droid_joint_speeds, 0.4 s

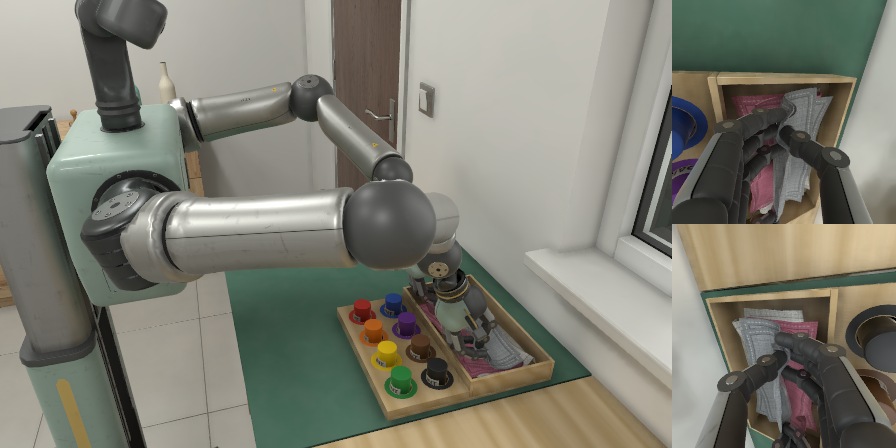R joints 109 39 -124 104 -54 -13 -27, 621 -222 62, 40 0 -91, -91 0 -40, 0, tips 0 -5 143, 23 0 143, 0 12 148, -23 2 144. L joints 101 0 -116 81 -62 -9 -9, 633 -40 57, 41 0 -91, 91 -1 41, 0, tips 0 4 142, 23 -7 144, 0 -13 147, -23 -3 144. Torso joints 677. Base. Camera 175 -890 721, 23 86 -46, 96 -27 -2

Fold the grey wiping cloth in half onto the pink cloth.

[0.00, -0.01, 0.00, -0.01, 0.00, 0.01, 0.00, 1.00, 0.000, 0.000, 0.000, 0.000, 0.000, 0.000, 0.000, 0.000, 0.000, 0.000, 0.000, 0.000, 0.01, 0.00, 0.01, -0.01, -0.01, 0.01, -0.01, 1.00, 0.000, 0.000, 0.000, 0.000, 0.000, 0.000, 0.000, 0.000, 0.000, 0.000, 0.000, 0.000, 0.000, 0.000, 0.000, 0.000]
